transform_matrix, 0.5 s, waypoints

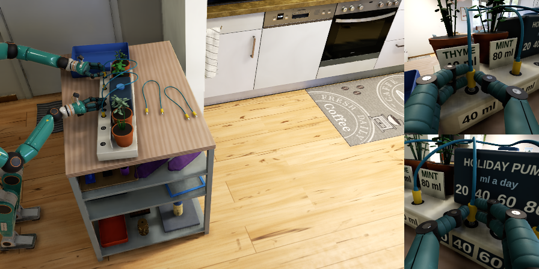R 644 97 83, 91 41 -6, 41 -90 15, 6, tips 0 -11 144, 12 12 146, -12 12 146. L 644 341 85, 90 -42 -6, -43 -90 -11, 6, tips 0 11 144, 12 -12 146, -12 -12 146. Base. Camera 882 -1432 1293, 13 70 -70, 99 -16 2
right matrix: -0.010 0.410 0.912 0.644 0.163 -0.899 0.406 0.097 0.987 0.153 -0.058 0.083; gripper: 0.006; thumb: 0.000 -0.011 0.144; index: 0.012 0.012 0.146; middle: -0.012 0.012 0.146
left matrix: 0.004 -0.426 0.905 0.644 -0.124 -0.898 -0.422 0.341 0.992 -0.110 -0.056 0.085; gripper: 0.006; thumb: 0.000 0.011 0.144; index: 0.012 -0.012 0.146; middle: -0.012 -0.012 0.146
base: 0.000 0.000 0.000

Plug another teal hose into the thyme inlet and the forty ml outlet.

right matrix: -0.001 0.411 0.912 0.644 0.166 -0.899 0.405 0.097 0.986 0.152 -0.067 0.073; gripper: 0.000; thumb: 0.000 0.018 0.126; index: 0.012 -0.012 0.133; middle: -0.012 -0.013 0.133
left matrix: 0.013 -0.427 0.904 0.644 -0.122 -0.898 -0.422 0.342 0.992 -0.104 -0.064 0.075; gripper: 0.000; thumb: 0.000 -0.009 0.134; index: 0.012 0.004 0.139; middle: -0.012 0.005 0.139
